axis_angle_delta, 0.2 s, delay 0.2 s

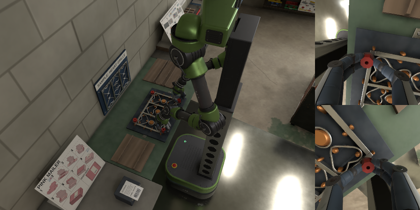R 223 -108 847, -5 -5 -100, -57 -82 7, 19, tips 0 -19 144, 12 17 146, -12 17 146. L 224 184 846, -7 0 -100, 99 7 -7, 19, tips 0 19 145, 12 -17 146, -12 -17 146. Base. Camera -175 1029 2211, 29 -58 -76, -91 -42 -4

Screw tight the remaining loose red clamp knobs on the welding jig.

right position: 0.0 0.1 0.0; rotation: 0.01 -0.05 -1.00 11.6; gripper: 2.9; thumb: 0.0 -0.6 0.0; index: 0.0 0.7 0.0; middle: 0.0 0.6 0.0
left position: 0.0 0.0 0.1; rotation: -0.04 -0.04 -1.00 12.5; gripper: 2.9; thumb: 0.0 0.6 0.0; index: 0.0 -0.7 0.0; middle: 0.0 -0.6 0.0
base: 0.0 0.0 0.0
